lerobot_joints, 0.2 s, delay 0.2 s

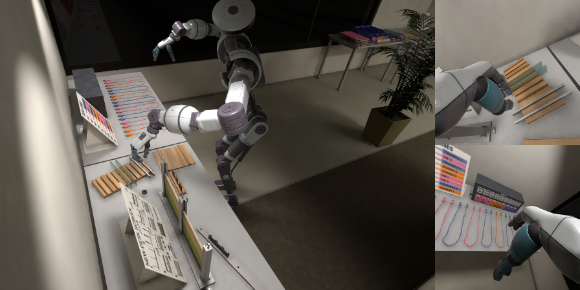R joints 21 86 9 132 -113 71 -136, 561 -406 351, 0 0 -100, 100 0 0, 119, tips 21 -14 152, 30 130 154, 6 130 155. L joints 130 83 -130 120 42 -65 92, 593 509 152, -2 -3 -100, -77 -63 4, 13, tips 21 -42 153, 30 -75 155, 6 -75 154. Torso joints 481. Base. Camera 309 1618 1150, -9 -77 -63, -100 5 8
{"right_j1.pos": 21.4, "right_j2.pos": 86.3, "right_j3.pos": 9.0, "right_j4.pos": 131.6, "right_j5.pos": -112.9, "right_j6.pos": 70.6, "right_j7.pos": -136.0, "right_grip.pos": 100, "right_thumb_x.pos": 21.3, "right_thumb_y.pos": -13.5, "right_thumb_z.pos": 151.9, "right_index_x.pos": 29.9, "right_index_y.pos": 129.6, "right_index_z.pos": 153.6, "right_middle_x.pos": 5.7, "right_middle_y.pos": 130.3, "right_middle_z.pos": 154.5, "left_j1.pos": 130.3, "left_j2.pos": 82.9, "left_j3.pos": -130.1, "left_j4.pos": 119.7, "left_j5.pos": 42.4, "left_j6.pos": -65.4, "left_j7.pos": 92.5, "left_grip.pos": 11, "left_thumb_x.pos": 21.2, "left_thumb_y.pos": -41.8, "left_thumb_z.pos": 153.0, "left_index_x.pos": 30.3, "left_index_y.pos": -74.7, "left_index_z.pos": 154.8, "left_middle_x.pos": 5.7, "left_middle_y.pos": -74.9, "left_middle_z.pos": 154.3, "t1.pos": 480.6, "forward.pos": 0.0, "left.pos": 0.0, "turn_left.pos": 0.0}

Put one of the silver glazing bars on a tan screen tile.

{"right_j1.pos": 21.1, "right_j2.pos": 85.2, "right_j3.pos": 9.8, "right_j4.pos": 131.8, "right_j5.pos": -113.2, "right_j6.pos": 71.5, "right_j7.pos": -136.4, "right_grip.pos": 100, "right_thumb_x.pos": 21.3, "right_thumb_y.pos": -13.4, "right_thumb_z.pos": 152.0, "right_index_x.pos": 30.0, "right_index_y.pos": 129.5, "right_index_z.pos": 153.6, "right_middle_x.pos": 5.7, "right_middle_y.pos": 130.2, "right_middle_z.pos": 154.5, "left_j1.pos": 122.0, "left_j2.pos": 71.6, "left_j3.pos": -129.4, "left_j4.pos": 115.1, "left_j5.pos": 39.9, "left_j6.pos": -64.3, "left_j7.pos": 105.7, "left_grip.pos": 11, "left_thumb_x.pos": 21.2, "left_thumb_y.pos": -41.7, "left_thumb_z.pos": 153.0, "left_index_x.pos": 30.3, "left_index_y.pos": -73.9, "left_index_z.pos": 154.4, "left_middle_x.pos": 5.8, "left_middle_y.pos": -75.0, "left_middle_z.pos": 154.3, "t1.pos": 481.2, "forward.pos": 0.0, "left.pos": 0.1, "turn_left.pos": 0.0}
